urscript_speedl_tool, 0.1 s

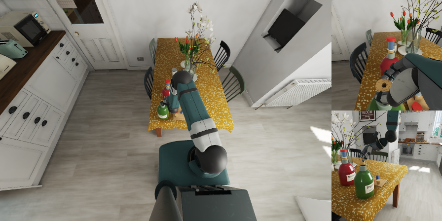R -28 875 605, -60 75 28, 42 0 91, 27, tips 15 23 124, 22 64 126, 4 65 125. Camera 1149, 0 87 50, 100 0 0

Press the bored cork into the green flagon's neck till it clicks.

speedl(in_tool([-0.041, 0.006, 0.042, 0.00, 0.00, 0.00]), a=5)
rq_move(222)
set_thumb([0.000, 0.000, 0.000])
set_index([0.000, 0.000, 0.000])
set_middle([0.000, 0.000, 0.000])
